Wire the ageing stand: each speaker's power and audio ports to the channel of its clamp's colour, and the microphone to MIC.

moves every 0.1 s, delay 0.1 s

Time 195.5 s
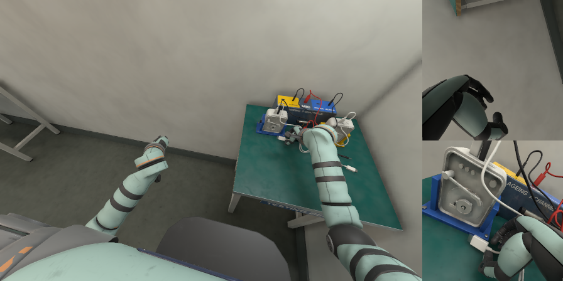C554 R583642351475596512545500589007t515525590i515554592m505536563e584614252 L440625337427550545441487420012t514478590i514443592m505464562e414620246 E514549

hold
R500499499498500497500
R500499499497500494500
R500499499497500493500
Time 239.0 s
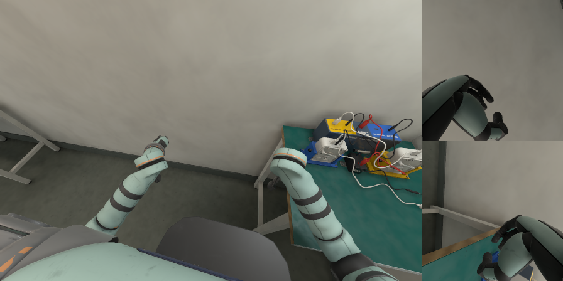C554 R569631311562578494478525594012t515522590i515557592m505537562e582620235 L440625337427550545441487420012t514478590i514443592m505464562e414620246 E514549

R499489467505496507500e487507458
R500491477503497504500e490504471
R500494488502499502500e494501485
Re497500495
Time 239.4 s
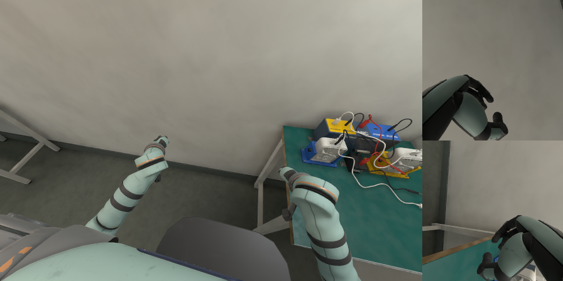C554 R567628297552585506467514593012t515522590i515557592m505537562e577624216 L440625338427550545441487420012t514478590i514443592m505464562e414620247 E514549

hold
hold
hold
B498498499
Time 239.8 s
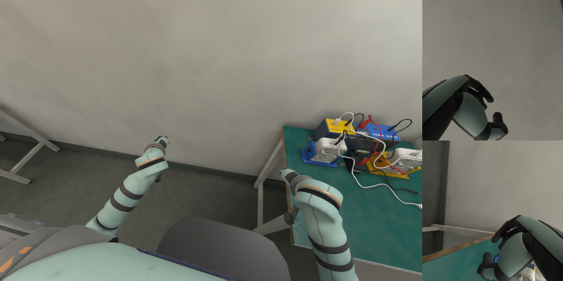C554 R567628296551586506467514593012t515522590i515557592m505537562e577624215 L440625338427550545441487420012t514478590i514443592m505464562e414620246 E514549

B492491493
B483481484
B473471476
B466464470
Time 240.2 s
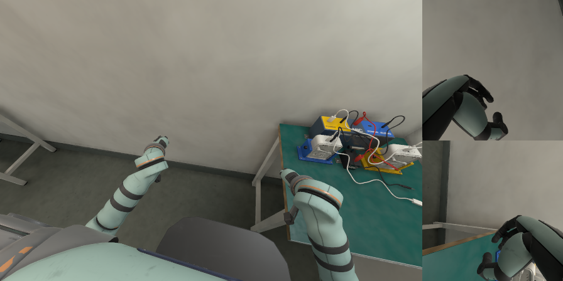C554 R568628294552585505467514593012t515522590i515557592m505537562e578624212 L440626336427551545441486420012t514478590i514443592m505464562e416620244 E514549

B463460467
R501499498 B463460467
B465463470
B471470475
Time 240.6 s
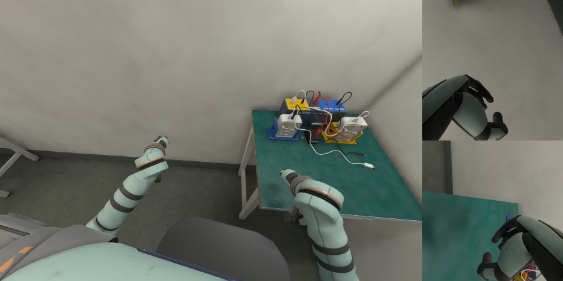C554 R567628296551586506467513593012t515522590i515557592m505537562e577624212 L439625338426550545442487420012t514478590i514443592m505464562e414620246 E514549

B480479482
B491490491
B500494496
B506489493
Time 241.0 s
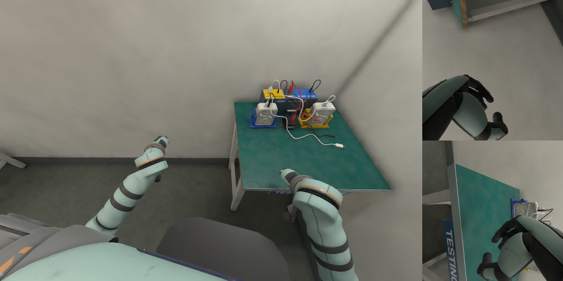C554 R567628297551586507467513593012t515522590i515557592m505537562e575624217 L439624339426550546442487420012t514478590i514443592m505464562e412620249 E514549

B510479486
B514468479
B518458474
B521451469
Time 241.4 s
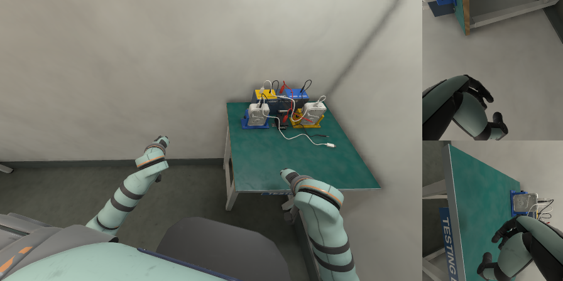C554 R569627295552585506467514593012t515522590i515557592m505537562e580624214 L441626337427551545441487420012t514478590i514443592m505464562e417620246 E514549

B522446466
B524443464
B525442462
B524442462
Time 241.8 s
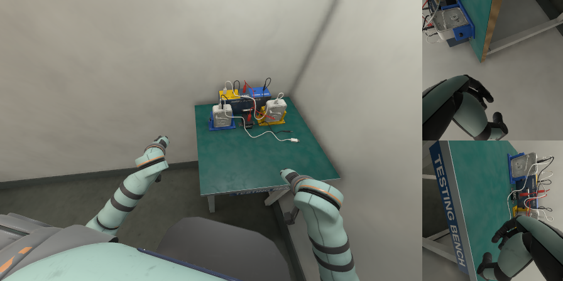C554 R568628296552585506467514593012t515522590i515557592m505537562e577624214 L440625337427551545441487420012t514478590i514443592m505464562e414620246 E514549

B523444464
B521449468
B519456472
B516464476
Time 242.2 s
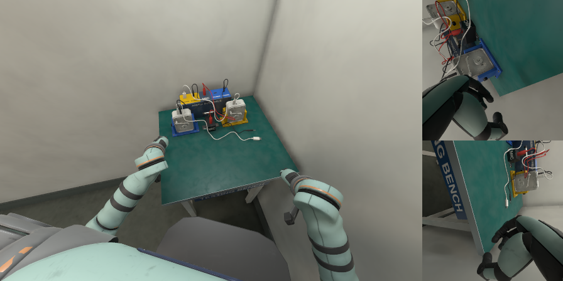C554 R567628295551586506467514593012t515522590i515557592m505537562e575624214 L439625337426550545442486420012t514478590i514443592m505464562e412620246 E514549

B512473482
B507483489
B503493496
hold
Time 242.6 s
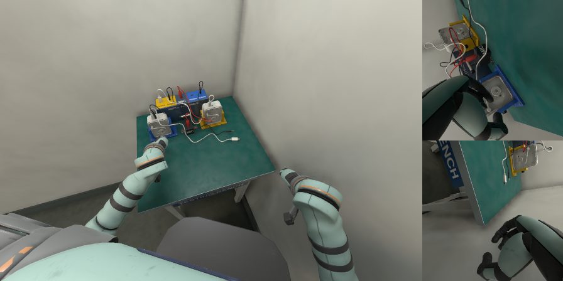C554 R567628295551586506467514593012t515522590i515557592m505537562e575624214 L439625337426550545442486420012t514478590i514443592m505464562e412620246 E514549

hold
hold
hold
hold
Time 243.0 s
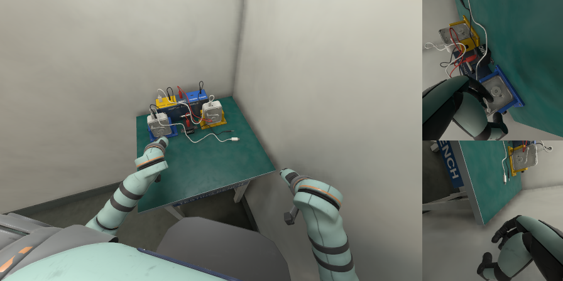C554 R568628296552585506467514593012t515522590i515557592m505537562e577624215 L440625338427551545441487420012t514478590i514443592m505464562e414620247 E514549

hold
hold
hold
L502499500500500499500
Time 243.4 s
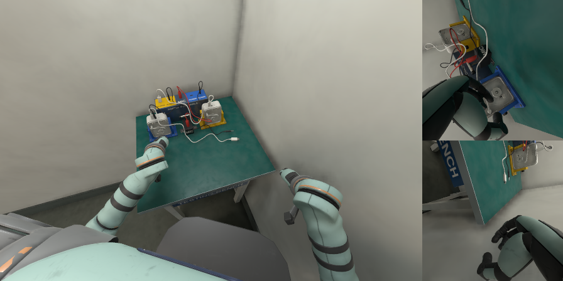C554 R568628296551586506467514593012t515522590i515557592m505537562e576624215 L440625338426550545441486420012t514478590i514443592m505464562e413620247 E514549

L511502504501501494500e501500506
L528507510502502484500e500499515
L546511515501502474500e501498525
L561514518499503465500e503496534
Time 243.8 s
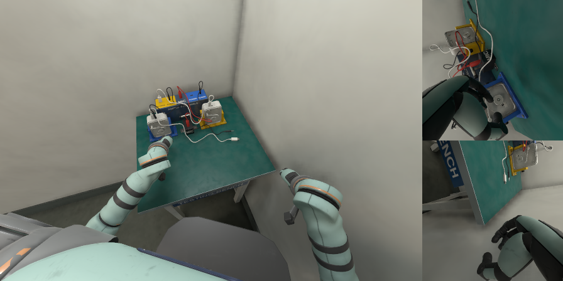C554 R568628296552586506467514593012t515522590i515557592m505537562e577624215 L446627340434558547439495421012t514478590i514443592m505464562e414620250 E514549

L573515517496502458500e503493541
L579514514491500453500e504490547
L577511510485497452500e504485550
L571508507479494452500e505481550
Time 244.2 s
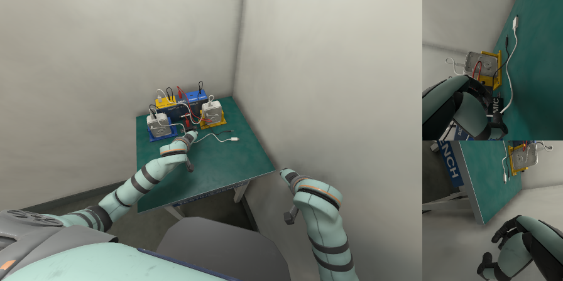C554 R568628296552585506467514593012t515522590i515557592m505537562e577624215 L478635348479588543445526420012t514478590i514443592m505464562e417617267 E514549

L561505506476491456500e506477548
L548502507475488462500e506475544
L535499509475487468500e505476537
L523497511478487474500e505478530
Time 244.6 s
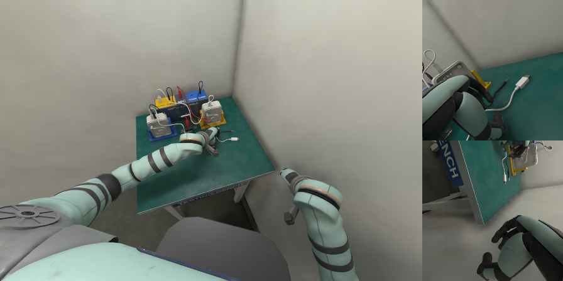C554 R568628295552586506467514593012t515522590i515557592m505537562e576624214 L507639350536592513476523406012t514478590i514443592m505464562e420609287 E514549

L515497511483489481500e503482523
L508496507489492488500e503487515
L503497503495496494500e501494507
hold
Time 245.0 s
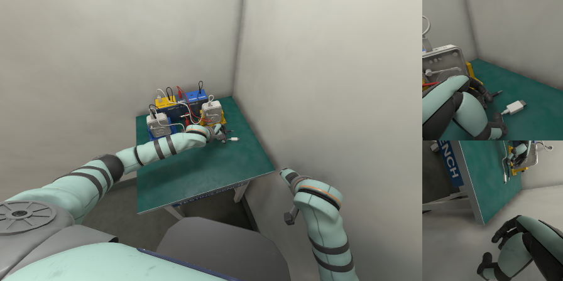C554 R567628295552586506467514593012t515522590i515557592m505537562e576624214 L516638354561579499496501400012t514478590i514443592m505464562e421601297 E514549

L500498499500500500500
hold
hold
L506506499t500496500i500504500
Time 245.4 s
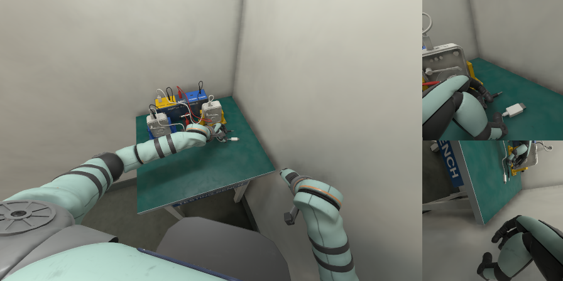C554 R568628295551586506467514593012t515522590i515557592m505537562e576624214 L516638354562578498497500400012t514478590i514443592m505464562e421600298 E514549

L512512499500499501500t500497500i500503499
L511513499t500499500i500502500
L506511499500499501500i500502499
L503509499t500496498i501506497m500499499
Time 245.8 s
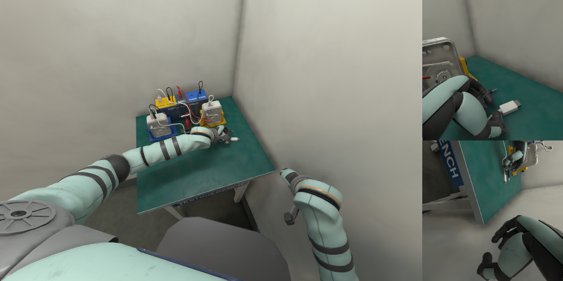C554 R567628295551586506467514593012t515522590i515557592m505537562e576624214 L520643354562579498498500400008t514475590i515446591m505464562e426603297 E514549

L501507499t500498500i500502500m500499501
Lt500497499i500503499m501500500
L499501499t500493498i501506498m500500498
Lt501490496i502510496m500500497
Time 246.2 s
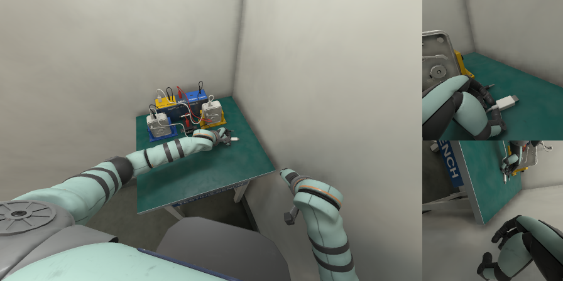C554 R568628295551586506467513593012t515522590i515557592m505537562e576624214 L521646355561579499498500400004t515473589i515449590m505463562e428604297 E514549

Lt501491496
Lt500492497i501507497m500500497
hold
Lt500492497i501508497m500500497
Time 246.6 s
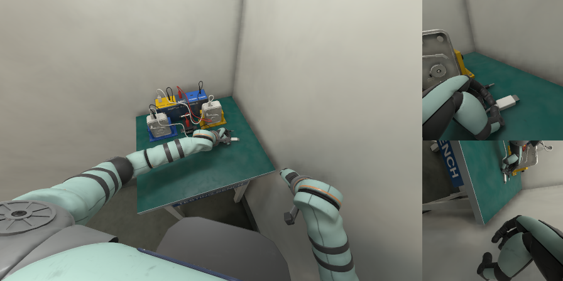C554 R568628295552586506467514593012t515522590i515557592m505537562e576624214 L520646355561579499498500400000t516468588i516454589m505463559e428604297 E514549

Lt501491496
Li502509496m500500498
L500500499t501488494i502511494m500500498
L500496499t502485492i503514492m500500498
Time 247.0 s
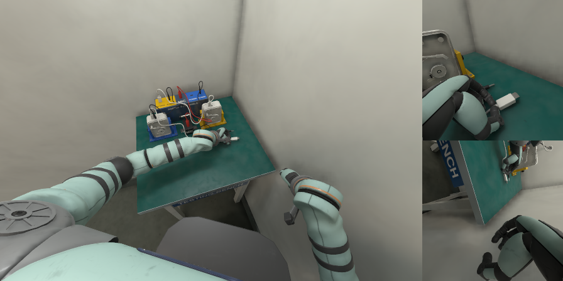C554 R568628295551586506467514593012t515522590i515557592m505537562e576624214 L520646355561579499498500400000t515468589i516454590m505463556e428604297 E514549

L500491499i503514491m500499498
L500482499i503514491
L500474499t501489494i502511494m500499499
L499470499t500493496i501507496m500499499e495489509
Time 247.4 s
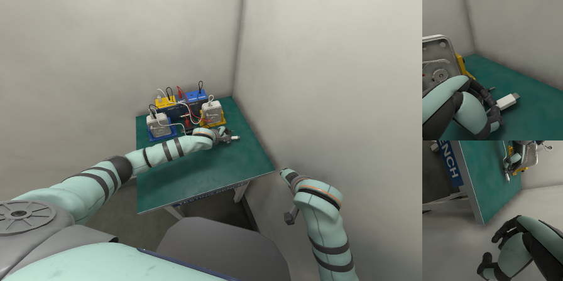C554 R567628295551586506467514593012t515522590i515557592m505537562e576624214 L520642354561579499499500400000t515467590i516455591m505463553e427603297 E514549

L499470499t501492496i502508496e495489509
L500474499e497491507
L500480499e499493506
L500488500
